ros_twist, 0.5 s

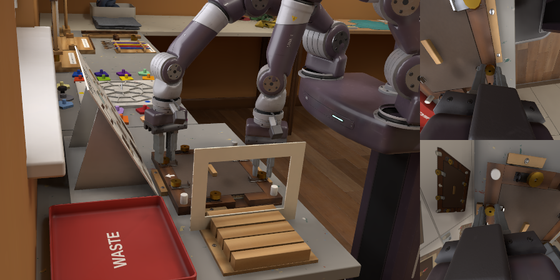R 550 -49 47, 0 0 -100, -95 -31 0, 22. L 337 71 48, 0 1 -100, -93 37 1, 22. Base. Camera 804 1054 549, -30 -88 -37, -95 29 6

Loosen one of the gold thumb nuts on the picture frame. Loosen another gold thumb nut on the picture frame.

right_twist: {linear: {x: -0.001, y: 0.000, z: 0.000}, angular: {x: 0.01, y: 0.00, z: 2.21}}
right_gripper: {position: 0.000}
left_twist: {linear: {x: -0.001, y: 0.001, z: -0.001}, angular: {x: 0.02, y: -0.01, z: 2.21}}
left_gripper: {position: 0.000}
cmd_vel: {linear: {x: 0.000, y: 0.000}, angular: {z: 0.000}}
